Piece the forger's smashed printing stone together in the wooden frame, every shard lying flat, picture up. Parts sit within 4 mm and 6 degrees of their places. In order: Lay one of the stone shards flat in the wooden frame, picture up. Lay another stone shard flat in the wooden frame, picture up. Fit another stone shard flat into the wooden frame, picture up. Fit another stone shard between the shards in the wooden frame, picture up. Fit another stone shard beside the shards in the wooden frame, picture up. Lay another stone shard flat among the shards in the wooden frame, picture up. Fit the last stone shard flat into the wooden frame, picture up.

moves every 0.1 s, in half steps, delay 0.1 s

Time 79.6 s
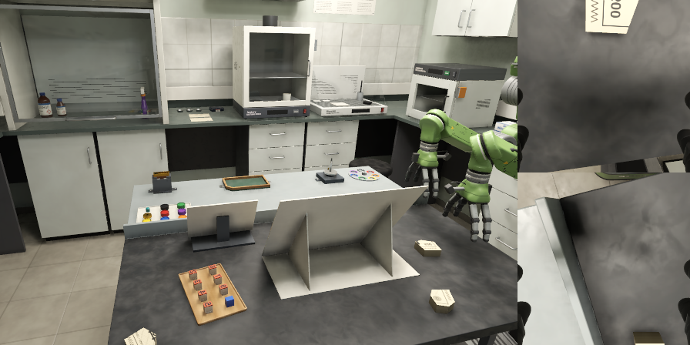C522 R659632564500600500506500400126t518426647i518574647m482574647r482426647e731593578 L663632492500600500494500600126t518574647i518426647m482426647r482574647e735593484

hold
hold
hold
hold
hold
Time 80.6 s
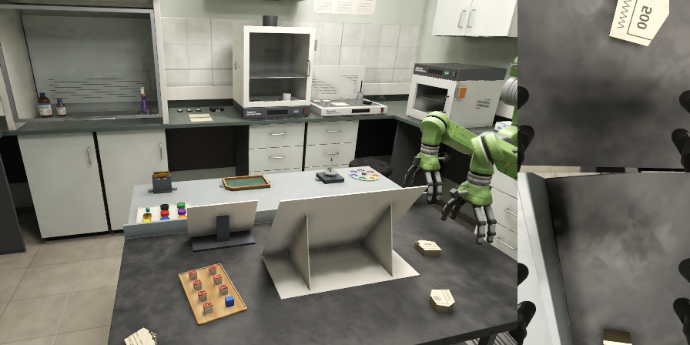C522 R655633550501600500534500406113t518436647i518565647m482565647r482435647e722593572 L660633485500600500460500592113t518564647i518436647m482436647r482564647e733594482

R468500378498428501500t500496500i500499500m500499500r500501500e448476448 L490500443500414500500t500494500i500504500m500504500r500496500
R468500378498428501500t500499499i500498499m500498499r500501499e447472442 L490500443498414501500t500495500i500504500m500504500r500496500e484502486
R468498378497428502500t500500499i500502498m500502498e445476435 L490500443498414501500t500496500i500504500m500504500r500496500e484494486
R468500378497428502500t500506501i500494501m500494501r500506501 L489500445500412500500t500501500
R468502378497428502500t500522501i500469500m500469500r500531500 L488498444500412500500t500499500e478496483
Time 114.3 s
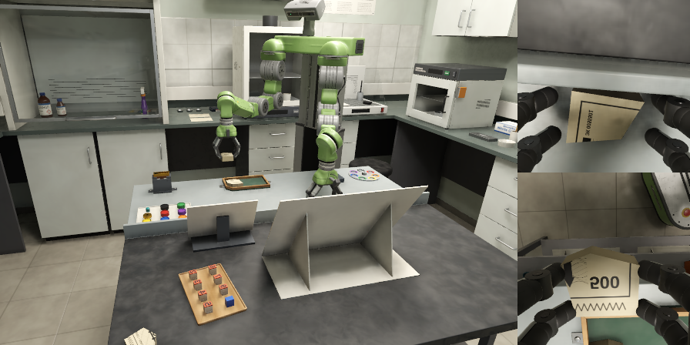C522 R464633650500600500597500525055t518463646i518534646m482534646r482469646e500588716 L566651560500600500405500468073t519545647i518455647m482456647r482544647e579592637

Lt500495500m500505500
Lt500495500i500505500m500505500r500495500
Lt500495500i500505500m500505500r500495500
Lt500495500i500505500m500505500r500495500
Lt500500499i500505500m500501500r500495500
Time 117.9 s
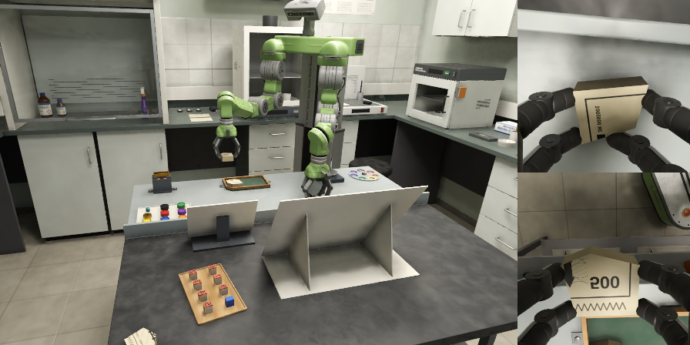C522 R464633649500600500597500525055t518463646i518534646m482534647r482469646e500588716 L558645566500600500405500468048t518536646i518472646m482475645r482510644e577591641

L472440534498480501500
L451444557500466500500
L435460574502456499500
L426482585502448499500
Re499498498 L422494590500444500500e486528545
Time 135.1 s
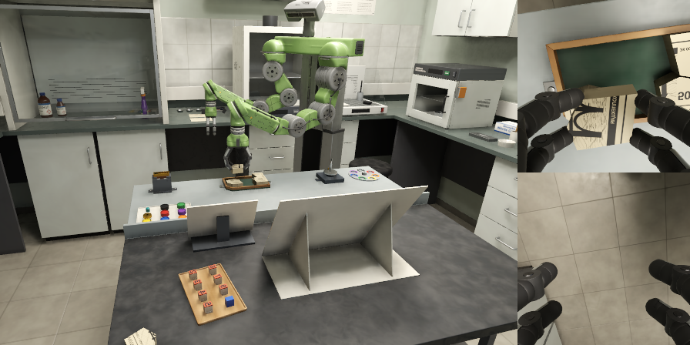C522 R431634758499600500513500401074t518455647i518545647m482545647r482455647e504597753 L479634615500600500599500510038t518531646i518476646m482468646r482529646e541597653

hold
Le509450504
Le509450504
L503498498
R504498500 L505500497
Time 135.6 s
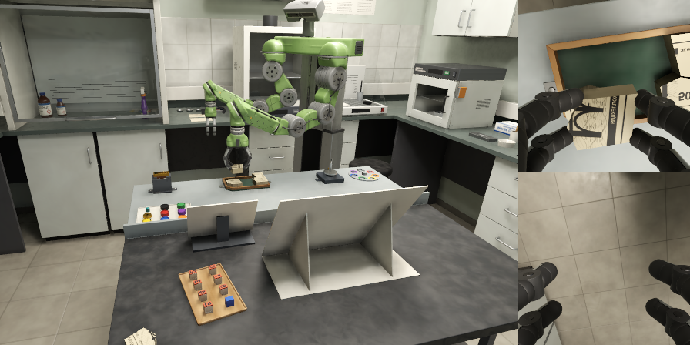C522 R431634758500600500513500401074t518455647i518545647m482545647r482455647e504597753 L479634615500600500599500510038t518531646i518476646m482468646r482529646e541597653

Lm500521494
L504498500
hold
Le508450505
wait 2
B500499501
B504495507
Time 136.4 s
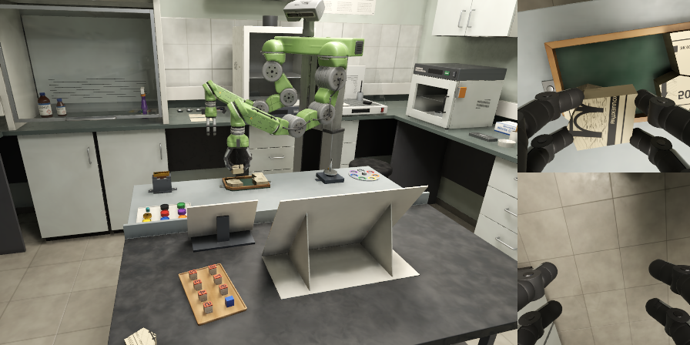C522 R431634758500600500513500401074t518455647i518545647m482545647r482455647e504597753 L479634614500600500599500510038t518531646i518476646m482468646r482529646e542597653

B509487516
B515479526
B521471535
B526465543
B531459551
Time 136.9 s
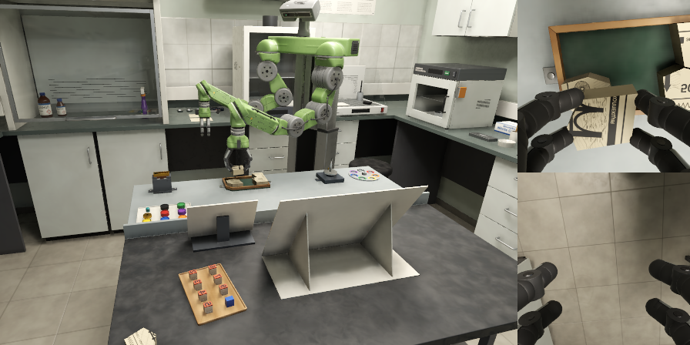C522 R417634747499600500522500402074t518455647i518545647m482545647r482455647e486597749 L478634609500600500598500519038t518531646i518476646m482468646r482529646e535597653

B535455557
B538451562
B540449566
B541447568
B542447568
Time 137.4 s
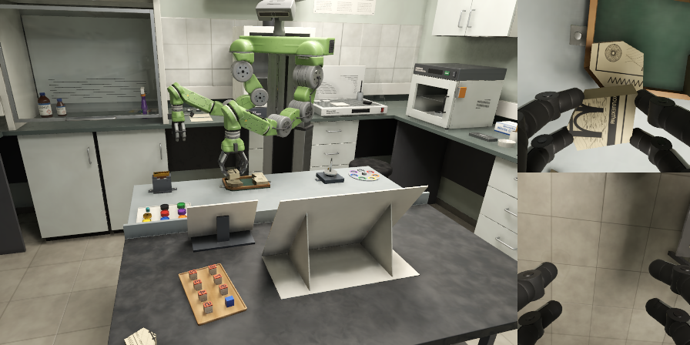C522 R384634716500600500544500410074t518455647i518545647m482545647r482455647e450597733 L475634596500600500591500541038t518531646i518476646m482468646r482529646e520597651

B541448567
B539450564
B536452560
L506496501500500500500 B533456555
B529462549
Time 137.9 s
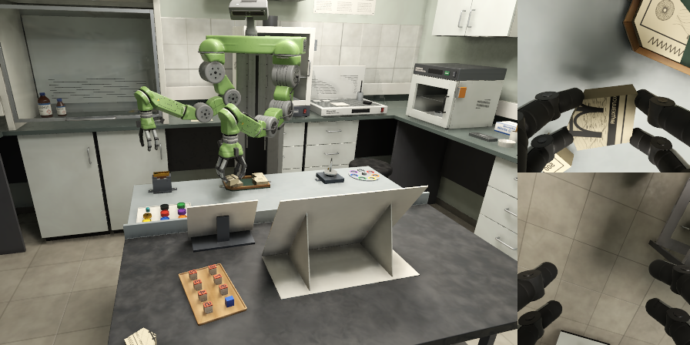C522 R357634676500600500564500423074t518455647i518545647m482545647r482455647e419597710 L475634581500600500578500562038t518531646i518476646m482468646r482529646e506597646

B524469540
B519475531
B513482522
B507490512
hold
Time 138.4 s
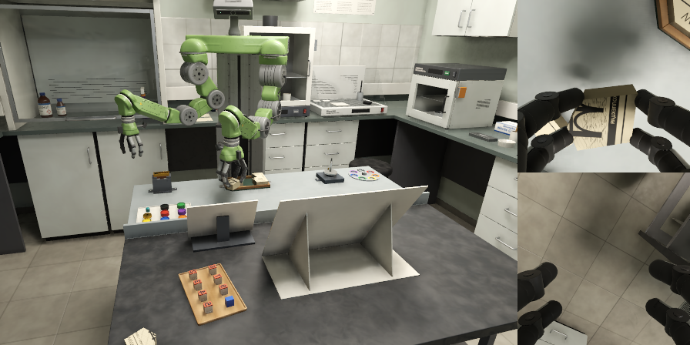C522 R348634653500600500573500432074t518455647i518545647m482545647r482455647e407597697 L476634573500600500570499572038t518531646i518476646m482468646r482529646e500597643

hold
hold
hold
hold
hold
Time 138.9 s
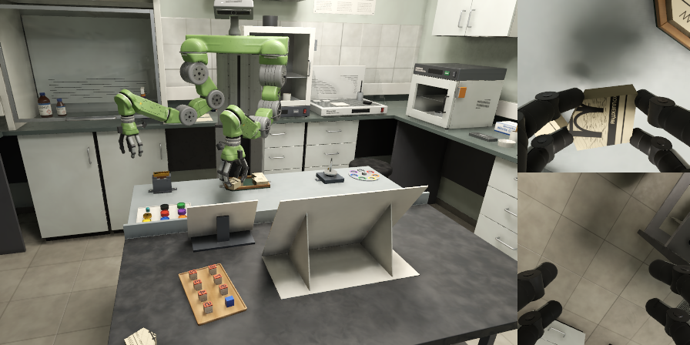C522 R348634653500600499573500432074t518455647i518545647m482545647r482455647e407597696 L477634574500600500570500572038t518531646i518476646m482468646r482529646e500597643

B500499501
B500496504
B499492508
B499489512
B499486515
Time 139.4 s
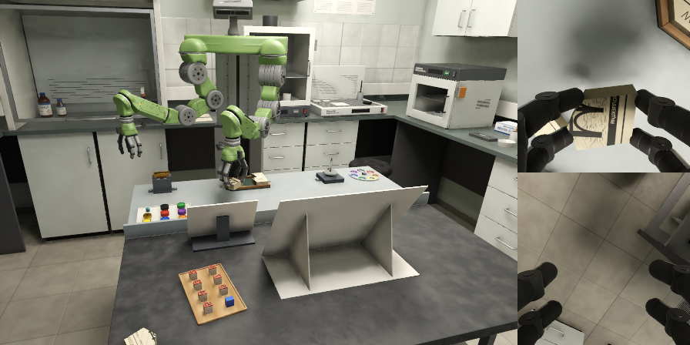C522 R348634651500600500574500433074t518455647i518545647m482545647r482455647e405597696 L477634574500600500569500573038t518531646i518476646m482468646r482529646e499597644

B499482518
B498479521
B498476524
B498473527
B499470530
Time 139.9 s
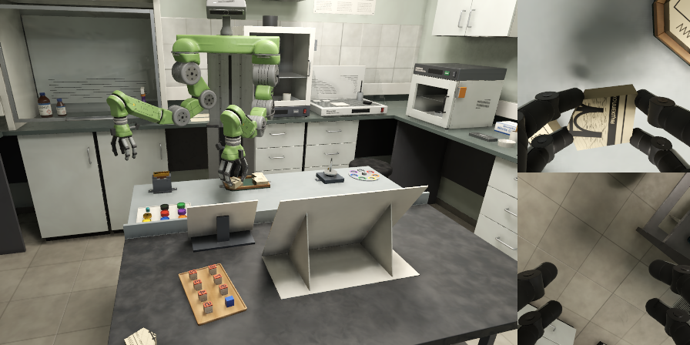C522 R342634644500600500579500439074t518455647i518545647m482545647r482455647e395597693 L477634577500600500563500578038t518531646i518476646m482468646r482529646e493597649

B498467533
B498464536
B498462539
B498459542
B498456545
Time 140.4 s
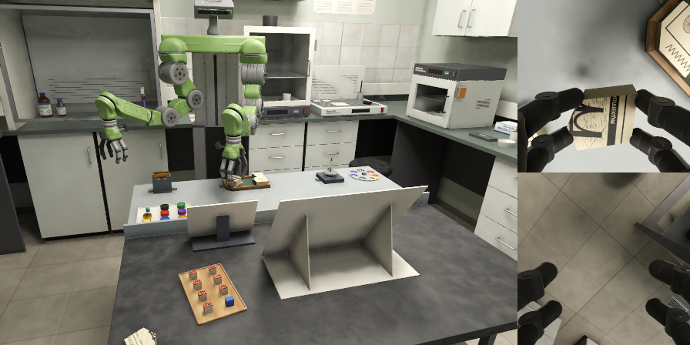C522 R334634630500600500587500451074t518455647i518545647m482545647r482455647e379597685 L477634583500600500552500586038t518531646i518476646m482468646r482529646e483597656

B498454548
B498452549
B498449551
B498447554
B498445556
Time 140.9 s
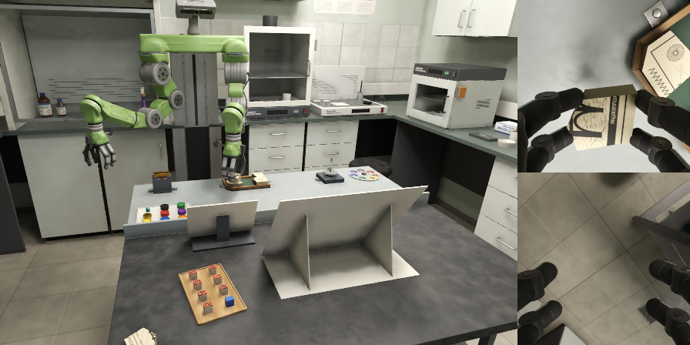C522 R327634610500600500595500468074t518455647i518545647m482545647r482455647e361597672 L476634590500600500535500594038t518531646i518476646m482468646r482529646e468597663

B498443558
B498441560
B498440561
B498439563
B499437564
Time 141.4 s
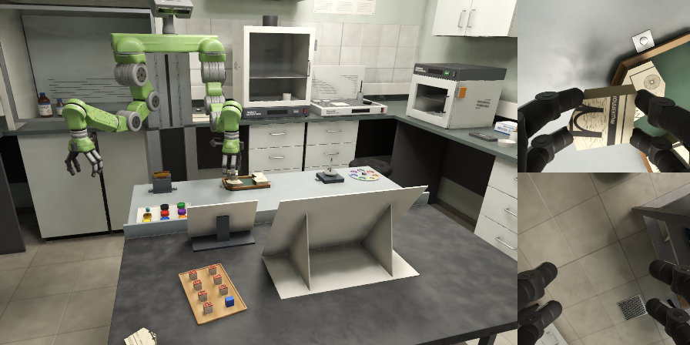C522 R323634584500600500600500490074t518455647i518545647m482545647r482455647e342597651 L473634598500600500512500599038t518531646i518476646m482468646r482529646e448597668

B499435565
B498435566
B498434568
B498433568
B498433569
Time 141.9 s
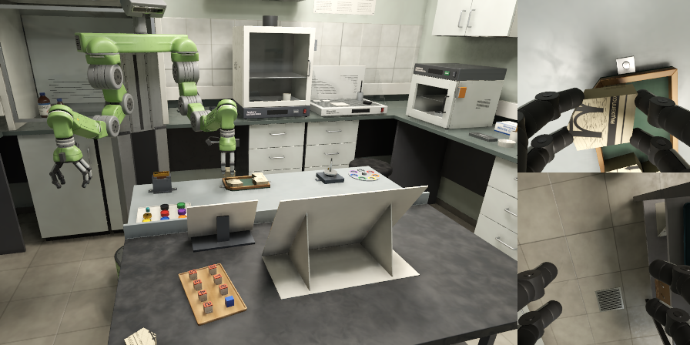C522 R326634554500600500599500515074t518455647i518545647m482545647r482455647e327597624 L468634606500600500487500599038t518531646i518476646m482468646r482529646e426597667

B498433569
B499432569
B499432569
B499432569
B498432569
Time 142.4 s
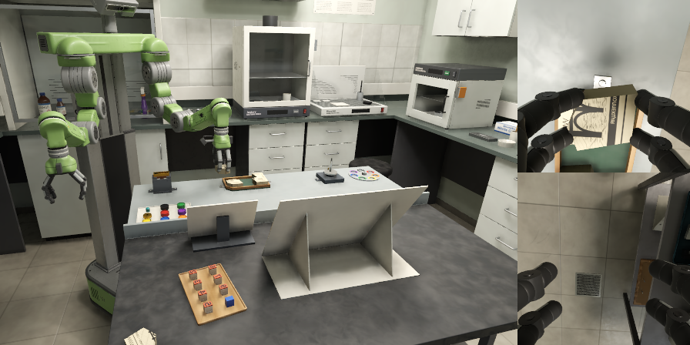C522 R337634526500600500591500541074t518455647i518545647m482545647r482455647e320597594 L461634613500600500462500592038t518531646i518476646m482468646r482529646e404597661

B498433568
B498434567
B498434567
B498435566
B499436565
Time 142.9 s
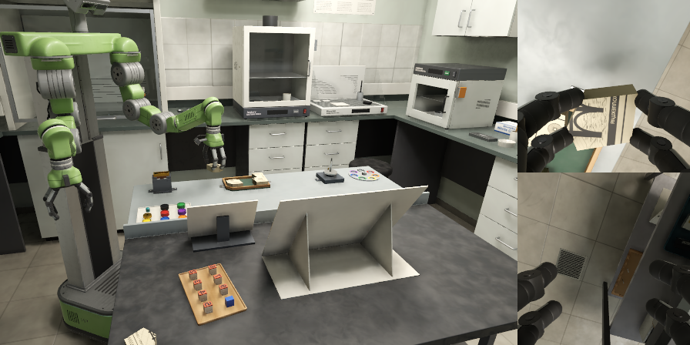C522 R355634502500600500578500563074t518455647i518545647m482545647r482455647e321597563 L451634617500600500439500579038t518531646i518476646m482468646r482529646e385597649

B499438564
B498439562
B498440561
B498442559
B498444557
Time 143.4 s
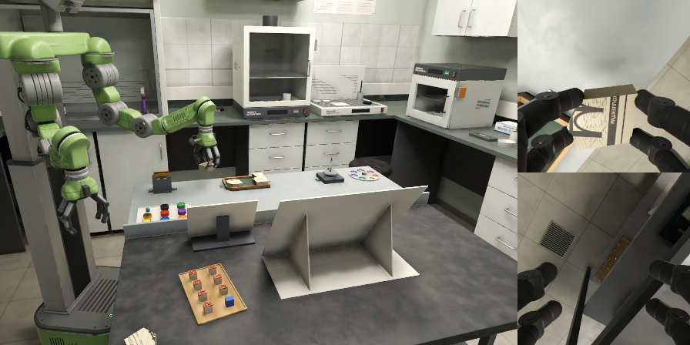C522 R376634484500600500561500580074t518455647i518545647m482545647r482455647e328597536 L443634619500600500422500562038t518531646i518476646m482468646r482529646e371597635

B498446555
B498448553
B498451551
B498453548
B498455546
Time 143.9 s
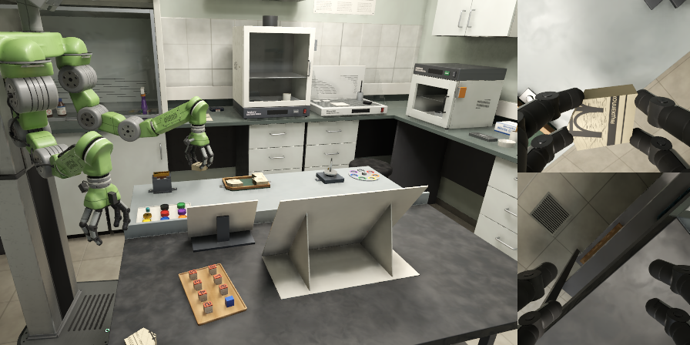C522 R397634473500600500543500590074t518455647i518545647m482545647r482455647e340597514 L435634619500600500411500545038t518531646i518476646m482468646r482529646e361597620

B498457543
B498460541
B498463538
B498465535
B498468532
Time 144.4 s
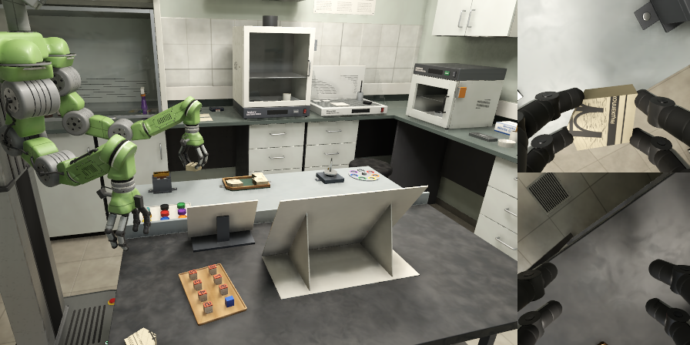C522 R415634468500600500528500596074t518455647i518545647m482545647r482455647e351597500 L429634618500600500405500531038t518531646i518476646m482468646r482529646e356597608

L497498502 B498472529
B498475526
B498477523
B499480520
B499484517
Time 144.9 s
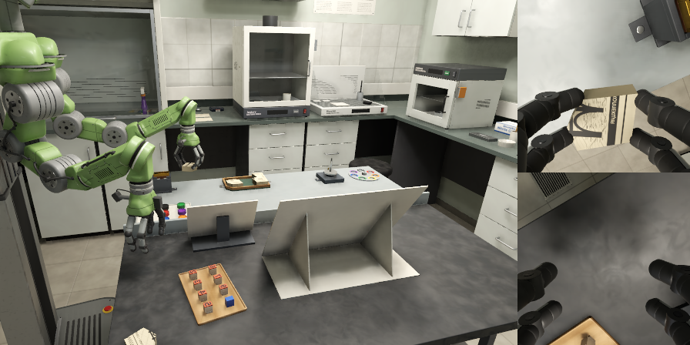C522 R426634466500600500518500598074t518455647i518545647m482545647r482455647e359597492 L425634617500600500402500521038t518531646i518476646m482468646r482529646e354597599

B499488513
B499491510
B500494506
B500497503
hold
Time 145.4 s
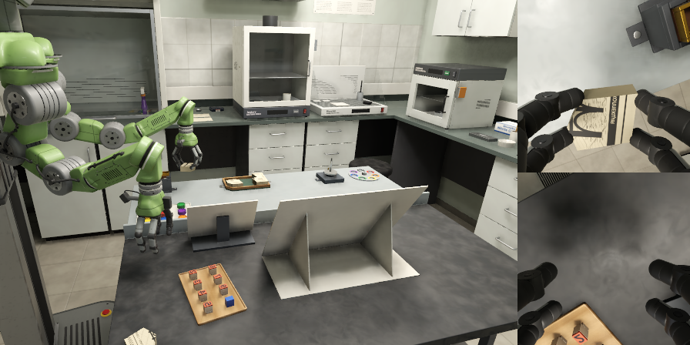C522 R431634466500600500515500599074t518455647i518545647m482545647r482455647e362597489 L424634616500600500401500517038t518531646i518476646m482468646r482529646e353597597

hold
R501500476500508500500t500499500i500501500m500502500r500499500
R504502446500518500500t500497500i500503500m500503500r500498500
R509504416500526500500
R513504397500532500500
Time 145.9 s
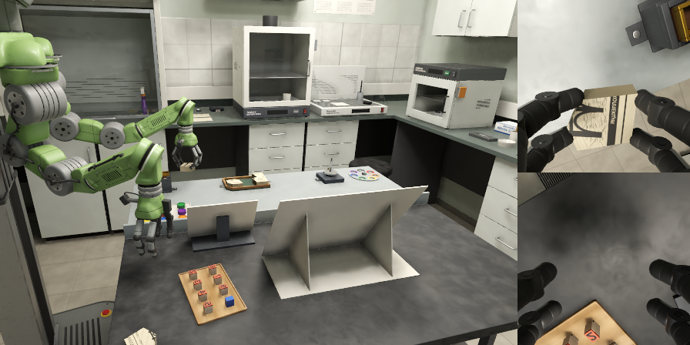C522 R432635458500600500523500597077t518453647i518546647m482546647r482454647e366597486 L424634617500600500401500517038t518531646i518476646m482468646r482529646e353597597

R516504386500536500500e546488450
R515502382497538499500e545480443
R513502378497538499500e544482439
R513504378497538499500e544486432
R516504379496538498500
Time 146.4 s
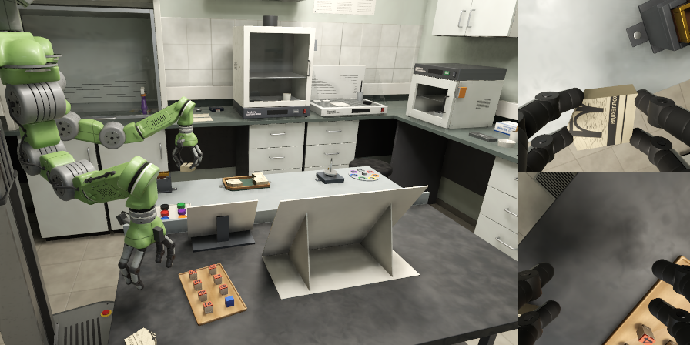C522 R436636426499600501555500584079t518452647i518547647m482547647r482453647e379593469 L424634616500600500401500517038t518531646i518476646m482468646r482529646e353597597

R516504379496538498500
R514510387499536498500
R511516401499532498500
R507522432496522498500
R503526463496514498500
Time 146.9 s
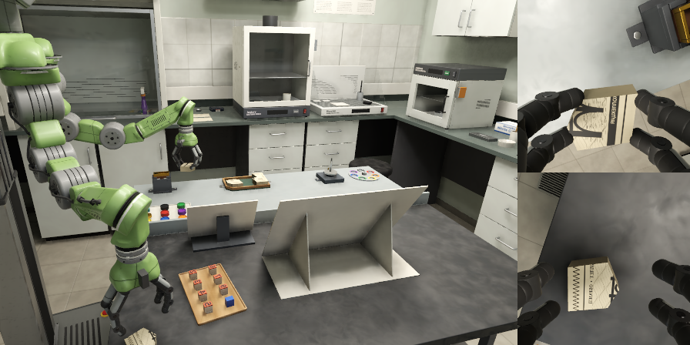C522 R441640396499600501579500562079t518452647i518547647m482547647r482453647e389589450 L424634616500600500401500517038t518531646i518476646m482468646r482529646e353597597

R500516486
hold
hold
R498500501
hold
